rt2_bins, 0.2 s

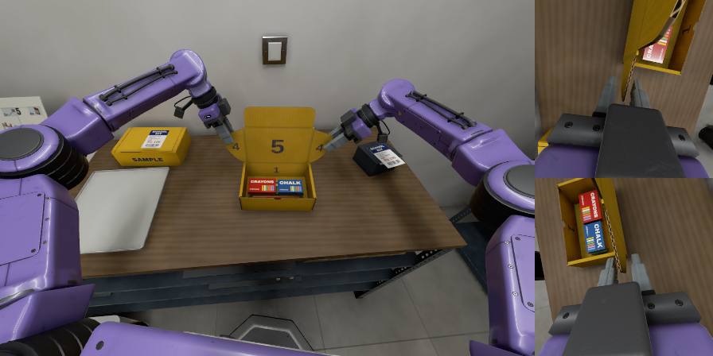R 654 -126 162, -6 65 -75, 100 6 -3, 26. L 622 191 186, 2 -34 -94, -99 -12 2, 26. Base. Head 7 49. Camera 129 10 580, 65 8 -76, 12 -99 0

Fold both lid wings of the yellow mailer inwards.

0 128 128 128 128 128 128 184 128 128 128 128 128 128 183 128 128 128 128 128
